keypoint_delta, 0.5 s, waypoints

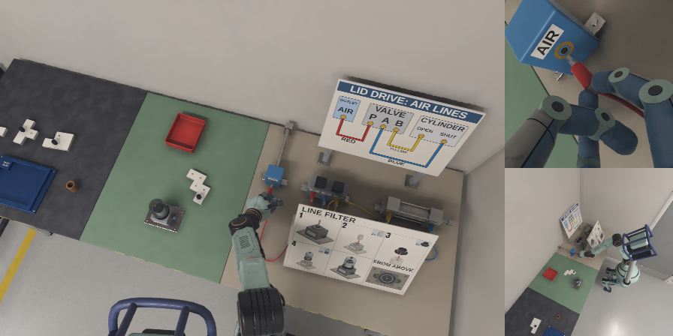R 51 1353 454, 35 64 69, -1 74 -68, 17, tips 0 29 101, 10 5 145, -8 4 144. Base. Camera 1408, 0 92 38, 100 0 0

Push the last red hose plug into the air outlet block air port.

R502502506500503498500497504t500500500i482497490m518498489 B500500500
